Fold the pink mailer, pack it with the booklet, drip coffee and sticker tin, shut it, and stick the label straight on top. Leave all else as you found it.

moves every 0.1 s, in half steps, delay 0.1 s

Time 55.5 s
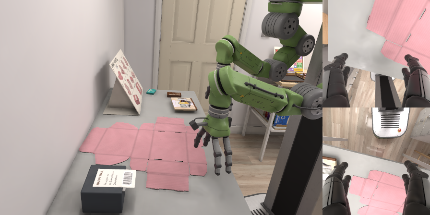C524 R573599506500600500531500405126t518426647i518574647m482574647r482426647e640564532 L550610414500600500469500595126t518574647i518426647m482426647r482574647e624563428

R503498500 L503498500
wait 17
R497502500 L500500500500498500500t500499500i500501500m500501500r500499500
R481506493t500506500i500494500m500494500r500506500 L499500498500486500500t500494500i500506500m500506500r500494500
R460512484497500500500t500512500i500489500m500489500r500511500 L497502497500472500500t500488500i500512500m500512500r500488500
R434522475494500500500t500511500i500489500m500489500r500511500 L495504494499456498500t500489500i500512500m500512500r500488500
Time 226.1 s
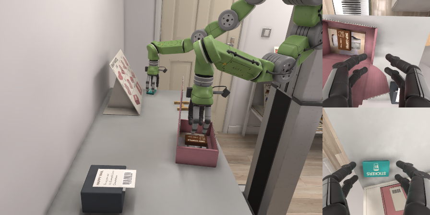C524 R494628621501600500479500402093t519446646i518554647m482554646r482445646e558537589 L539593431500600500504500400041t519529647i518471647m482471646r482529647e609545460

R502512499
R502504499
R503502497
hold
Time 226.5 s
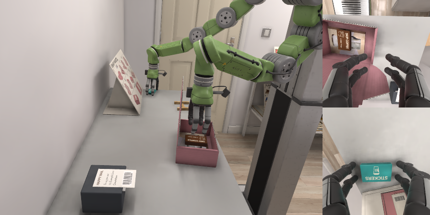C524 R494631621500600500479500402093t519446646i518554647m482554646r482445646e556536590 L539593431500600500504500400041t519529647i518471647m482471646r482529647e609545460

hold
Rt500504500i500497500m500496500r500504500
Rt500506500i500495500m500494500r500506500
Rr500506500
Ri500495500m500494500r500506500
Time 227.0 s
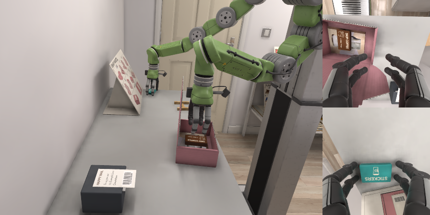C524 R493631621500600500479500402084t519451646i518551646m482550646r482450646e556536590 L539593431500600500504500400041t519529647i518471647m482471646r482529647e609545460

Ri500495500m500494500r500506500
Rt500501500i500495500m500494500r500506500
Rt500502500i500494500m500494500r500506500
Rt500503500i500495500m500494500r500506500
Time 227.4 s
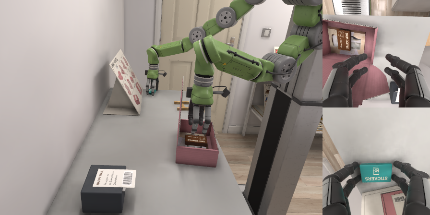C524 R493631621500600500479500402078t519452646i518547646m482544646r482455646e556536590 L539593431500600500504500400041t519529647i518471647m482471646r482529647e609545460

Rt500504500i500494500m500499500r500501500
Rt500504500i500495500
Rt500504500i500499500
Rt500506500i500491500m500490500r500510500
Rt500517498i500475496m500473496r500527496
Rt500527495i500460490m500459490r500540490
Rt500529494i500457488m500457488r500543488
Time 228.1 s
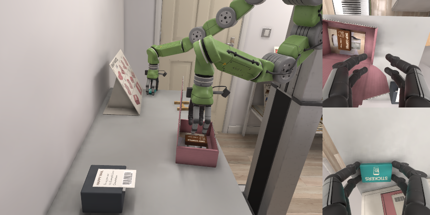C524 R493631621500600500479500402068t519457646i518542646m482542646r482458646e556536590 L539593431500600500504500400041t519529647i518471647m482471646r482529647e609545460

Ri500458488
Ri500459488
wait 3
R504498499
hold
R504496499
hold
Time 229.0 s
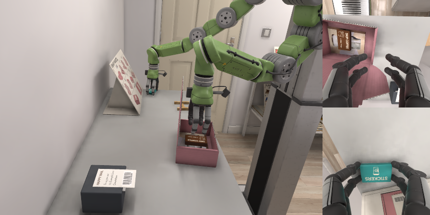C524 R494631621500600500479500402068t519457646i518542646m482542646r482457646e557537590 L539593431500600500504500400041t519529647i518471647m482471646r482529647e609545460

R504498499
hold
R503496497
R503488497
R502476499
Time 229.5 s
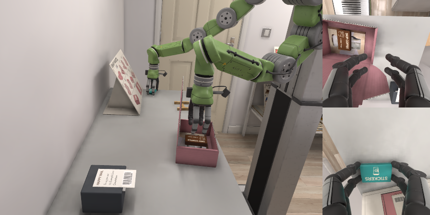C524 R494631621500600500479500402068t519457646i518542646m482542646r482457646e558538589 L539593431500600500504500400041t519529647i518471647m482471646r482529647e609545460

R502460499
R503444497
R506422495
R510410487
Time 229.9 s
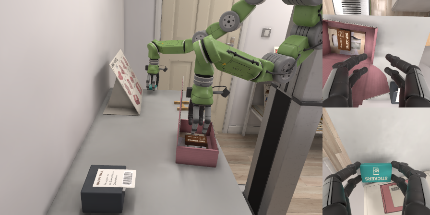C524 R494619621499600500479500402068t519457646i518542646m482542646r482458646e563541587 L539593431500600500504500400041t519529647i518471647m482471646r482529647e609545460

R523432456500498497500
R538462428
R548486409499498498500
R552496401499496498500
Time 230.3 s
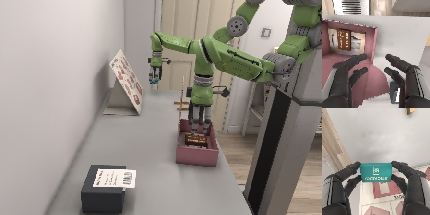C524 R501609607499600500480500402068t519457646i518542646m482542646r482458646e573548578 L539593431500600500504500400041t519529647i518471647m482471646r482529647e609545460

R555500398
R555500398499498498500
R555500398499498498500
R555500398499498498500
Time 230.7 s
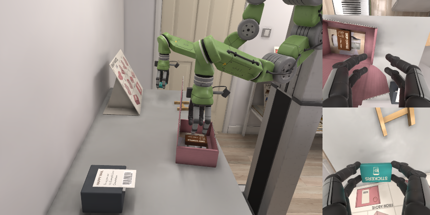C524 R512609585500600501482501402068t519457646i518542646m482542646r482458646e587555568 L539593430500600500504500400041t519529647i518471647m482471646r482529647e609545460

R555500395499498498500
R555500398499496498500
R555500398
R555500398
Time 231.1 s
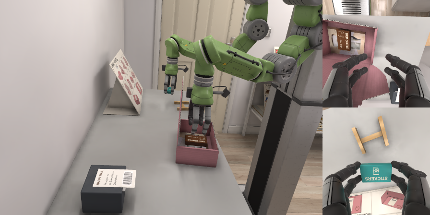C524 R523609563500600501484501401068t519457646i518542646m482542646r482458646e599558562 L539593430500600500504500400041t519529647i518471647m482471646r482529647e609545460

R555502398499498498500
R555502398497496500500
R555500398
R555500398499498498500
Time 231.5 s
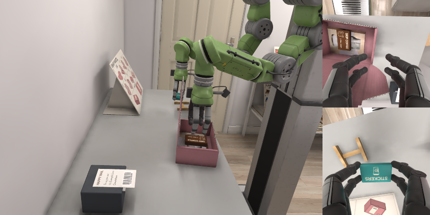C524 R534609541499600501485501401068t519457646i518542646m482542646r482458646e608559560 L539593430500600500504500400041t519529647i518471647m482471646r482529647e608545460

R555500398499498498500
R551500399
R542500396497496500500
R530500390
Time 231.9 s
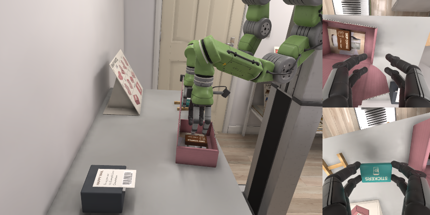C524 R544609518499600501487501401068t519457646i518542646m482542646r482458646e608559558 L539593430500600500504500400041t519529647i518471647m482471646r482529647e608545460

R519500387
R510498386497498497500
R508500386499496498500
R508498386497496500500
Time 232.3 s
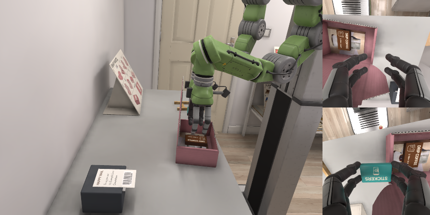C524 R546609494500600502489502401068t519457646i518542646m482542646r482458646e599558547 L539593430500600500504500400041t519529647i518471647m482471646r482529647e608545460

R510498386
R510498389497498500500
R507498410
R505498435
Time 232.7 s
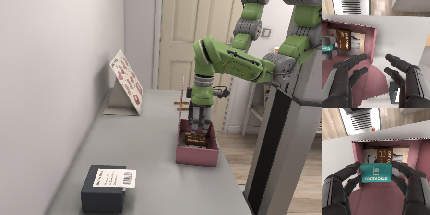C524 R547609471501600502490502400068t519457646i518542646m482542646r482458646e592553532 L539593430500600500504500400041t519529647i518471647m482471646r482529647e609545460

R504498468
hold
R501498502
hold
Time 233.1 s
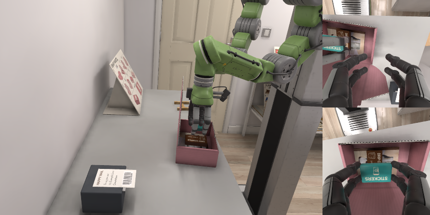C524 R547609466501600501491501400068t519457646i518542646m482542646r482458646e591552530 L539593430500600500504500400041t519529647i518471647m482471646r482529647e609545460

R501502502498498501500
R501522504
R500542506498498501500
R500552506
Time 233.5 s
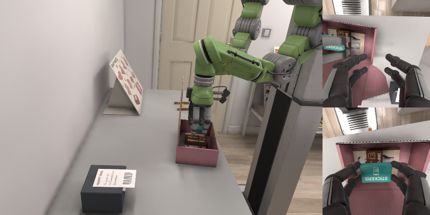C524 R547614467500600500492500400068t519457646i518542646m482542646r482458646e591553530 L539593430500600500504500400041t519529647i518471647m482471646r482529647e609545460

R501552504
R503540503
R501526502t500522496i500468493m500468493r500533493
R501514502t500508499i500489499m500489499r500512499
